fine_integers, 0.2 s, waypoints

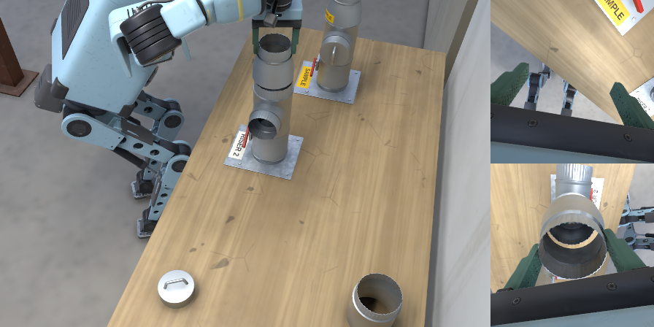R 362 -417 381, 0 0 -100, -97 23 0, 79. L 457 -42 236, 0 0 -100, 0 -100 0, 110. Base. Camera 48 -1400 1160, 16 63 -76, 97 -23 1
36244,-41718,38139,19529,-24557,49,7920,45684,-4249,23631,-31415,2,0,11000,0,0,0

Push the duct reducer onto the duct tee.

36378,-41544,37639,19562,-24599,157,6460,45689,-4249,23626,-31415,0,1,11000,1,-15,-2
